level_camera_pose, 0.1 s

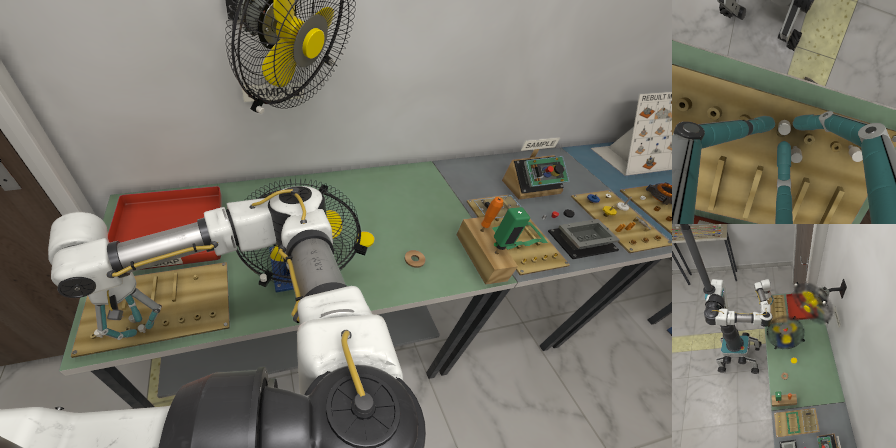R -404 759 388, 0 100 0, -100 0 -1, 23, tips 0 -18 199, 16 9 199, -16 9 200. Base. Camera 1601, 4 72 69, 100 -6 0
R399690347500600500400500499023t500500500i500500500m500500500 B500500500

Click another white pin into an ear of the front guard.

R399692347500600500400500499023
